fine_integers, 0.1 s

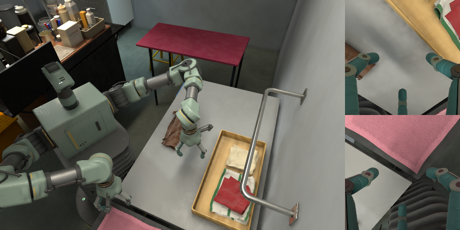R 402 -65 903, 0 0 -100, -88 -48 0, 96, tips 0 -56 146, 48 28 146, -48 28 147. L 454 314 912, 4 8 -100, 99 12 5, 95, tips 0 56 147, 48 -28 147, -48 -28 147. Base. Camera 850 -114 1769, -53 43 -73, 67 74 -4
40194,-6541,90349,26956,-16056,-22,9569,0,-5601,14628,4826,2770,14612,-4837,2800,14652,45437,31418,91176,-20661,-23263,-1381,9482,0,5550,14677,4794,-2757,14685,-4805,-2763,14675,0,0,0

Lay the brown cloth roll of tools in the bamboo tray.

40465,-5384,89738,27004,-15966,-30,9842,0,-5776,14628,4923,2813,14610,-4936,2843,14651,43586,30116,90361,-22957,-21144,-1015,9737,0,5728,14676,4969,-2842,14684,-4978,-2847,14675,2,-3,-2
